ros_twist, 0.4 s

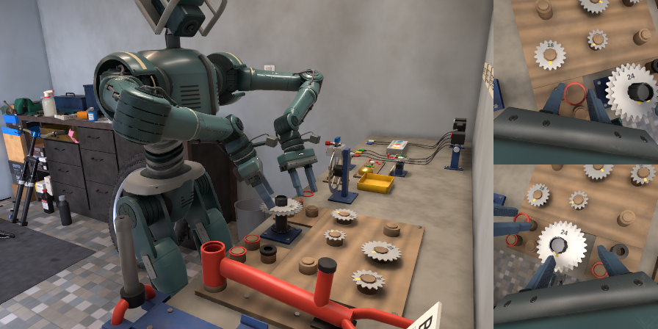R 373 -64 121, 41 24 -88, 49 -87 -1, 80. L 414 97 91, 42 -22 -88, -46 -89 0, 42. Base. Camera 777 -834 469, -50 82 -28, 86 51 -3

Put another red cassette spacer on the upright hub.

right_twist: {linear: {x: -0.037, y: -0.141, z: -0.088}, angular: {x: -0.04, y: 0.07, z: -0.03}}
right_gripper: {position: 0.055}
left_twist: {linear: {x: -0.046, y: -0.190, z: 0.087}, angular: {x: 0.00, y: 0.01, z: -0.26}}
left_gripper: {position: 0.037}
cmd_vel: {linear: {x: 0.000, y: 0.000}, angular: {z: 0.000}}
